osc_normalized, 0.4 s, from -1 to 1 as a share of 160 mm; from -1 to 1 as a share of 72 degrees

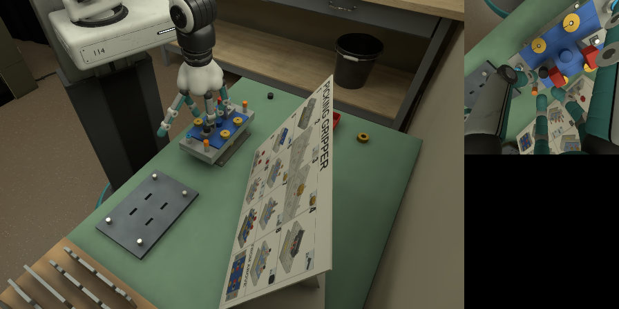R 404 93 138, 0 0 -100, 91 40 0, 29, tips 0 -23 147, 111 -36 131, 14 18 147, -13 18 146, -113 -37 129. Base. Camera 938 -186 636, -57 38 -73, 57 82 -2

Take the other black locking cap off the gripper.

[-0.001, 0.002, -0.039, 0.000, 0.000, 0.000, 0.63, 0.000, 0.000, 0.000, 0.000, 0.000, 0.000, 0.000, 0.000, 0.000, 0.000, 0.000, 0.000, 0.000, 0.000, 0.000, 0.000, 0.000, 0.000]
